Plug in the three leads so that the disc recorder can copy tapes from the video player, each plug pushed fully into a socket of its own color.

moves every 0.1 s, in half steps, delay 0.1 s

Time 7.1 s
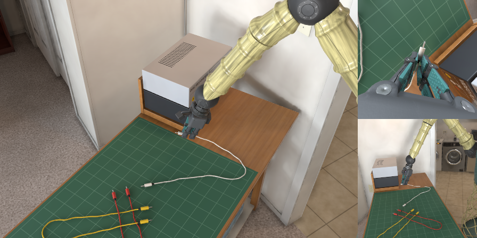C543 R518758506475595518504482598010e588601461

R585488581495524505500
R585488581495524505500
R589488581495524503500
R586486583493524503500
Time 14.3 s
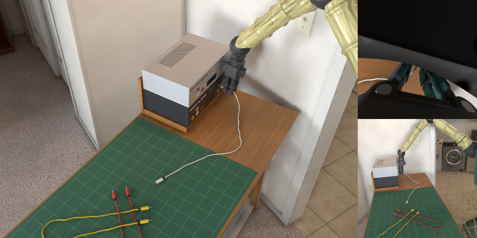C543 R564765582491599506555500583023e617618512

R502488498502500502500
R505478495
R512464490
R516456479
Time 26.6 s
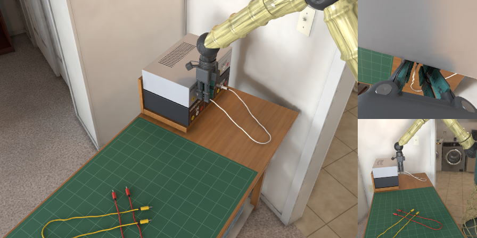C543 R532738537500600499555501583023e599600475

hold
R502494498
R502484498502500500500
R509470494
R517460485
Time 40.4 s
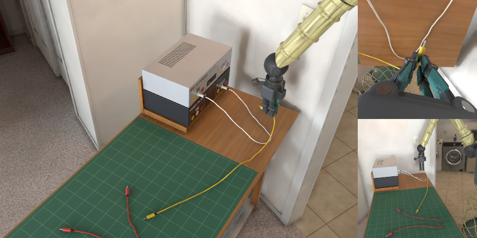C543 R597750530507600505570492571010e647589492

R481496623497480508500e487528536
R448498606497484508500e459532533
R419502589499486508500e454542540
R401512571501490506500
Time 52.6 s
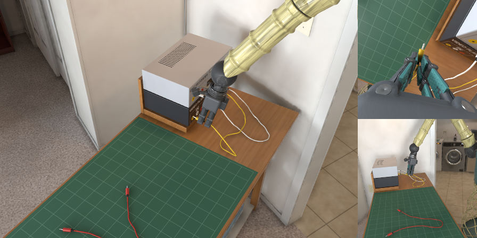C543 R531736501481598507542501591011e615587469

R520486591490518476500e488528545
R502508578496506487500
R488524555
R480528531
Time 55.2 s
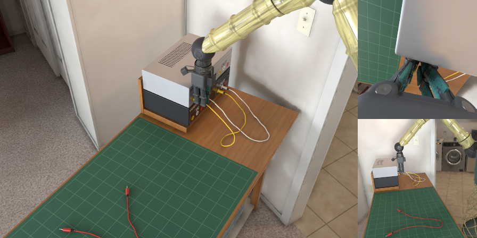C543 R527738529501600499555500583011e606601485

hold
hold
R493498503
R498498500
R500498498
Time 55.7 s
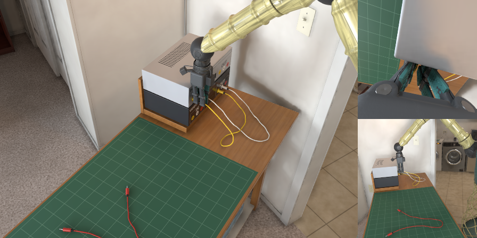C543 R527738529501600499555500583011e606601485

hold
hold
R498496498500500500512
hold
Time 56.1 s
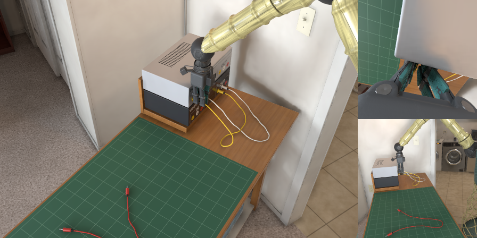C543 R527738529500600500555500583011e606601485

R500498498
hold
R502496498
R503490496
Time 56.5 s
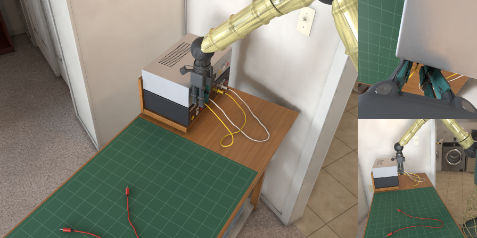C543 R527738529500600499555500583023e606601485

R509478494
R516462489
R515458474502500502500
R505466450501502504500
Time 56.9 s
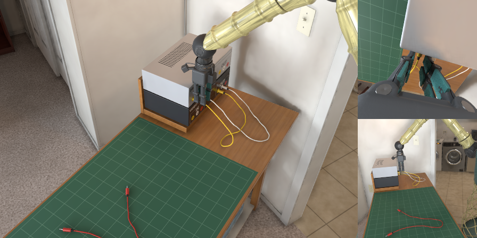C543 R529733528500600499555500583023e610597483

R479484429504506511500
R447508415508510524500
R427526409510518534500
R421534408509524538500
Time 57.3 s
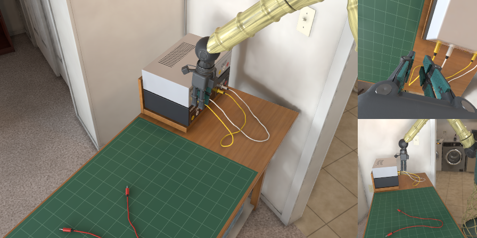C543 R521731511487599505560505580023e608591469

R417534408504528533500
R418536406496532522500
R417536408492532513500
R417536408490532508500
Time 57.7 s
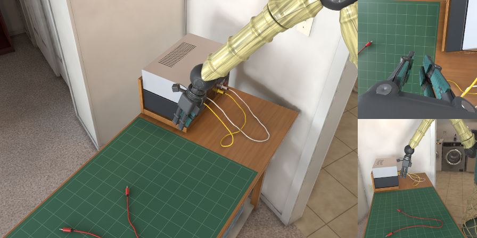C543 R506737494470595511573515567023e597592456

R419536408489532506521
R420536406489532504500
R418538406488532500500
R420538406485532491500e431560420
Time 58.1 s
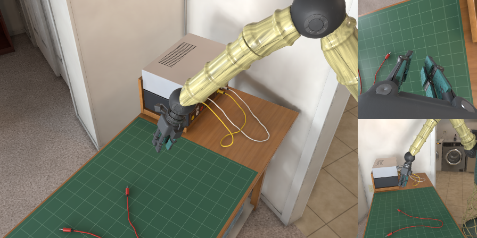C543 R488745474469594512586523545041e580601436

R424538407483530481500
R427538411481526470500
R434540419483520468500
R445542433488512475500
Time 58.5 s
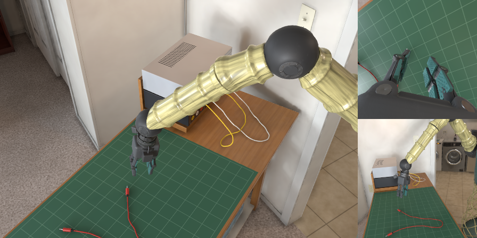C543 R471753454486599506597513522044e564617419

R458540450493506484500
R471536468495502493500
R485530483
R493520493500500500500
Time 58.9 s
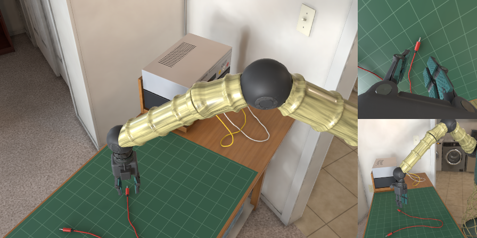C543 R461762443500600500599500515044e554632415

R498510498
hold
hold
hold
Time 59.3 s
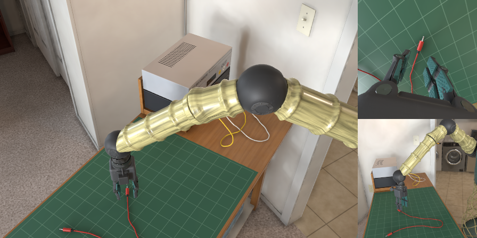C543 R460765442500600500599500515044e553635415

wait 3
R502500500
hold
R500500500
hold
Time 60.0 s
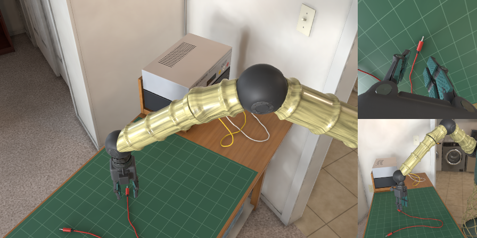C543 R460766442500600500599500515044e553635415

R500502500500500500484
R498506502500502500500
R497514506
R495526505500504500500
R495534505
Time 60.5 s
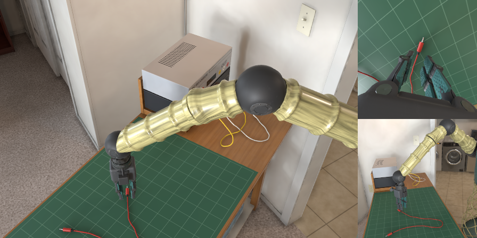C543 R460768443500600500599500514028e551638416

R497536504500504500500
R500536502
R500524500
R500514500
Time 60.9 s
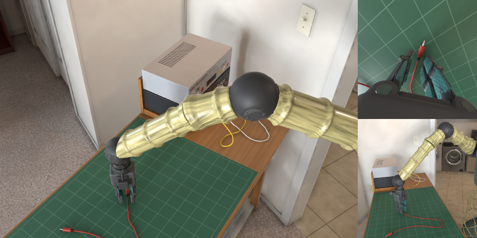C543 R459776443500600500599500511028e549643416

R500506498
R500504498
hold
R500504500500500500472
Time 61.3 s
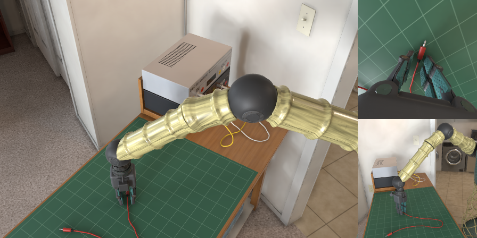C543 R459777443500600500599500511028e549643416

hold
hold
hold
hold
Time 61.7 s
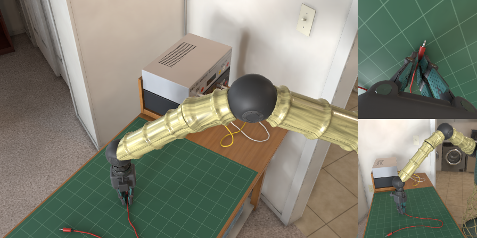C543 R459777443500600500599500511010e549643417

hold
R502496500
R502486500
R506468501
R518454503
R541448510500498502500
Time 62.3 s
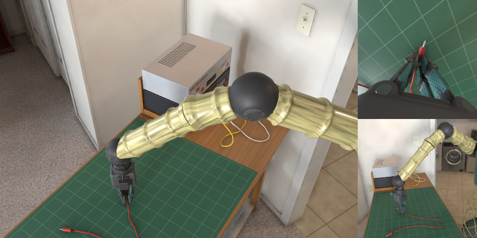C543 R459774444500600500599500511010e550640416

R566452516
R591460523498498502500
R607470528497496504500
R617476530497492506500
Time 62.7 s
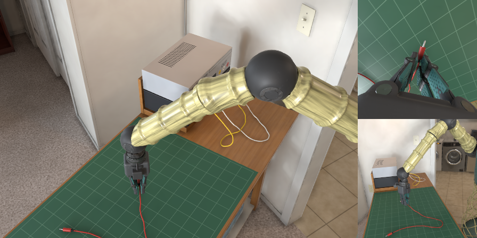C543 R473764447498600499599502513010e559625418

R620480532497490508500
R621484537498488510500
R621488539498486510500
R621488541499484508500
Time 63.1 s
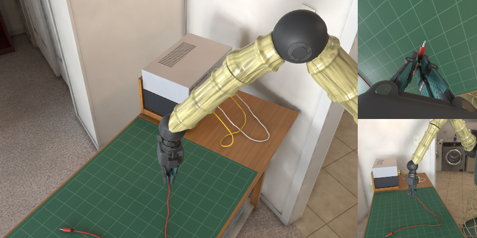C543 R503759454489599497597511521010e578603434

R618488542499482506500
R616490546502482502500
R615490550504482501500
R614490556509482498500
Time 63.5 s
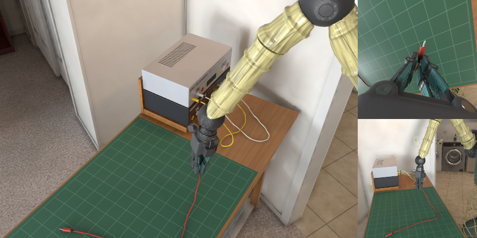C543 R526757462485599495593516533010e590595448

R613490561511482496500
R608490567514482492500
R605492572516482491500
R600492577518482489500
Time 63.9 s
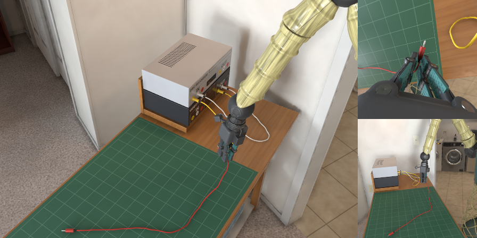C543 R550755475487599500588512546010e604588456

R594490584518484489500
R589490592518484489500
R582490598516484489500
R572492607512482490500
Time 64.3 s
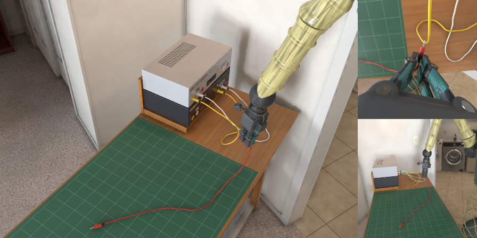C543 R574753496493599511580499560010e613584458

R561492613510482492500
R549492621505482493500
R536492625501484494500
R523492626497484495500e569522598
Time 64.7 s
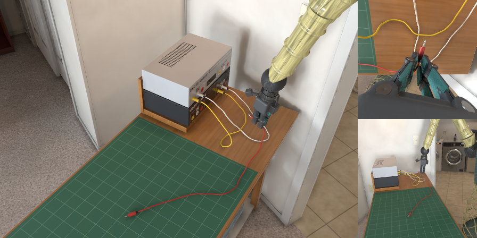C543 R587752520496599514570493571010e624586474

R515494629494484497500
R506496631492484497500
R496496630492486497500
R487498628494490499500
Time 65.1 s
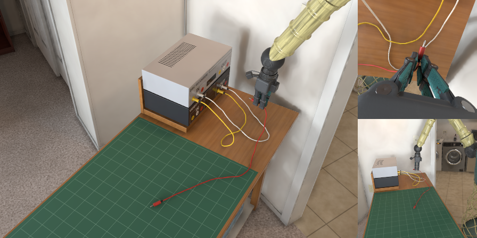C543 R589752544496600508562496578010e637592492

R483502625494492499500
R474510617496494499500
R466520606498496500500
R457532578500496500500e483568558
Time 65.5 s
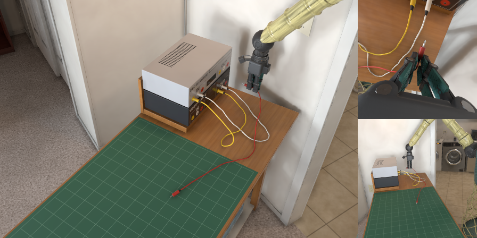C543 R585754574497600502556500583010e643609514

R452542550e471562546
R458540529e466548530
R467530516e472536519
R477516506e481524513
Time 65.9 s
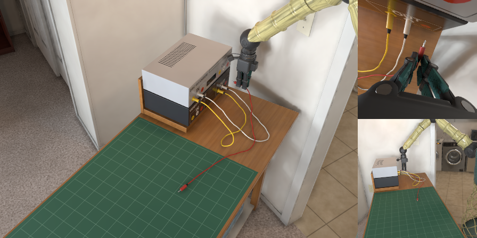C543 R577762585498600501555500583010e638619521

R488504500e490516510
R492498497e498512510
Re500514510
R499496494500500500500
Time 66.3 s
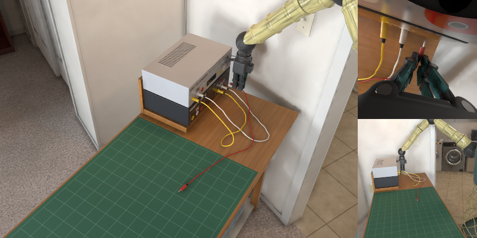C543 R574765587497600502555500583010e636621522

hold
hold
hold
hold
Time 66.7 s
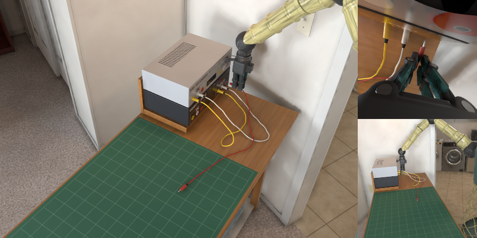C543 R574764586497600502555500583010e635620521

R500504502
R495506503
R493508503
R493508505
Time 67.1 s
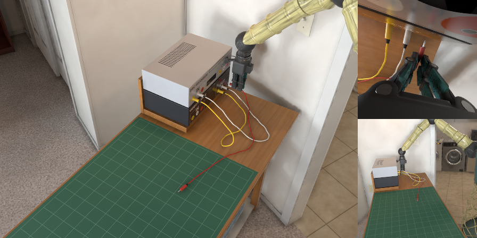C543 R573764586497600502555500583010e635622523

R491504504
R491498502
R490494500
R487494502503500505500
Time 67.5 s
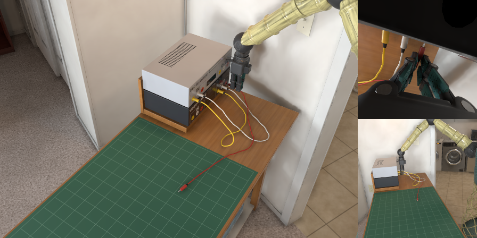C543 R572766587498600501555500583010e634624523

R487494504506500509500
R484492507508500512500
R480492509508500512500
R478496510506498509500
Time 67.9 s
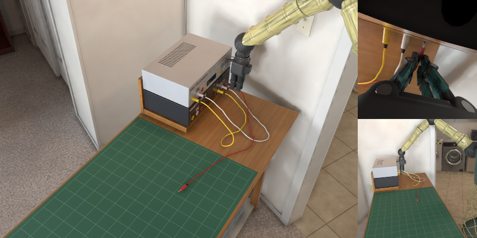C543 R571765587494600504556500583011e635623523

R477498512
R498500500500500500500
R498500498502502502500
R498500498
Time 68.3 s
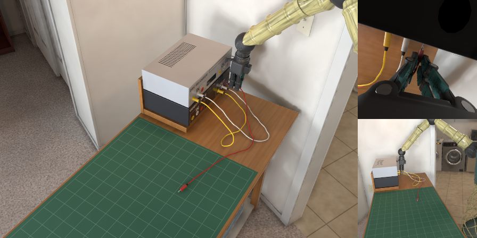C543 R570765588492600505555500583011e636623523

hold
R500496500
hold
R500496502
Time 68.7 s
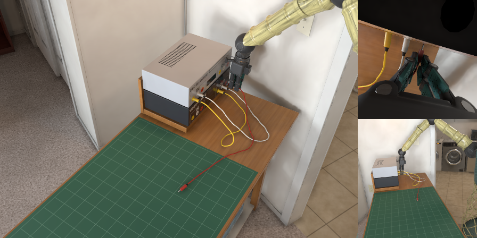C543 R570766588491599505556500583011e636623523

R496496501502500502500
R493496503
R489496504
R484496507
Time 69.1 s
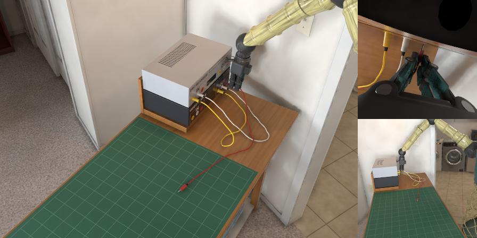C543 R570765588491599505556500583011e636623524

R482496509
R480496511
R498500500502500502500
hold
